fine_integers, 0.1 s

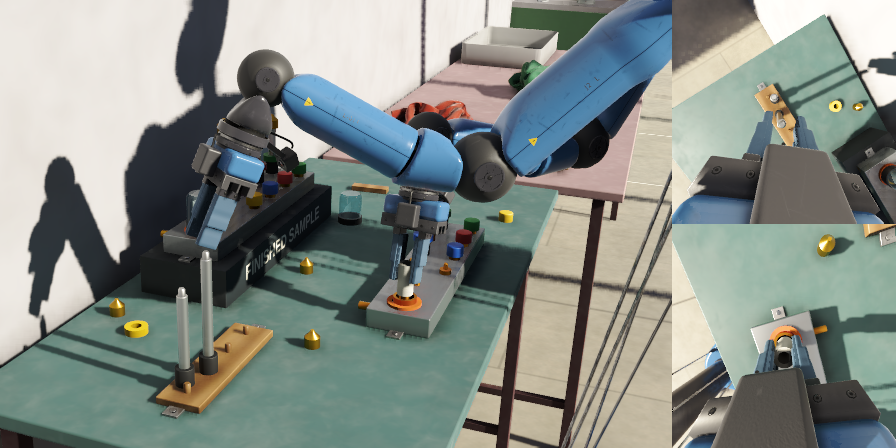R 436 224 88, 3 28 -96, 99 -11 0, 24. L 647 504 222, 27 30 -91, 74 -67 0, 31. Base. Camera 109 1485 655, 31 -88 -35, -94 -35 3
43624,22441,8764,-21823,-19618,-3122,2351,64657,50447,22220,-26669,-11850,-5699,3129,0,0,0

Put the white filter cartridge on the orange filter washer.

43645,22453,8129,-21821,-19618,-3125,49,64616,50441,21301,-26669,-11851,-5696,3129,-15,14,4
